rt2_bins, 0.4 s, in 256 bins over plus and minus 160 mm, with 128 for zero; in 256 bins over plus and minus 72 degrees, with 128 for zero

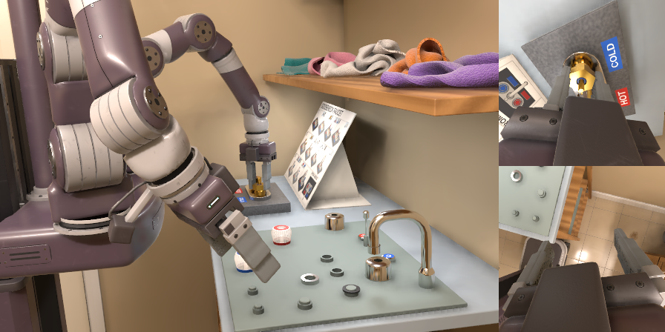R 276 -392 187, 50 23 -83, 43 -90 1, 94. L 400 399 71, 0 0 -100, -84 54 0, 35. Base. Camera 230 -970 423, 10 97 -21, 99 -12 -6

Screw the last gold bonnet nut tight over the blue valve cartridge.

0 128 128 128 128 128 128 0 128 128 128 128 128 116 125 128 128 128
